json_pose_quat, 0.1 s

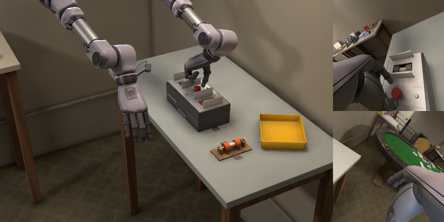R 621 44 167, 0 0 -100, 100 0 0, 96, tips 15 -12 123, 26 105 124, 5 106 125, -16 106 122, -40 102 103. L 377 340 127, 0 -1 -100, 76 65 -1, 18, tips 15 -23 124, 22 -69 126, 5 -44 75, -11 -40 66, -27 -37 60. Base. Camera 1946 -332 1124, -79 28 -55, 35 94 -2
{"right": {"position": [0.621, 0.044, 0.167], "rotation": [0.001, 0.707, 0.707, 0.000], "gripper": 0.096, "thumb": [0.015, -0.012, 0.123], "index": [0.026, 0.105, 0.124], "middle": [0.005, 0.106, 0.125], "ring": [-0.016, 0.106, 0.122], "little": [-0.040, 0.102, 0.103]}, "left": {"position": [0.377, 0.340, 0.127], "rotation": [0.003, 0.416, 0.909, -0.004], "gripper": 0.018, "thumb": [0.015, -0.023, 0.124], "index": [0.022, -0.069, 0.126], "middle": [0.005, -0.044, 0.075], "ring": [-0.011, -0.040, 0.066], "little": [-0.027, -0.037, 0.060]}, "base": [0.000, 0.000, 0.000]}

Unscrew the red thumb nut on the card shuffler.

{"right": {"rotation": [0.000, 0.707, 0.707, 0.000]}, "left": {"position": [0.376, 0.340, 0.126], "rotation": [-0.002, 0.430, 0.903, -0.002], "index": [0.022, -0.070, 0.125], "middle": [0.005, -0.044, 0.074], "ring": [-0.011, -0.039, 0.066]}}
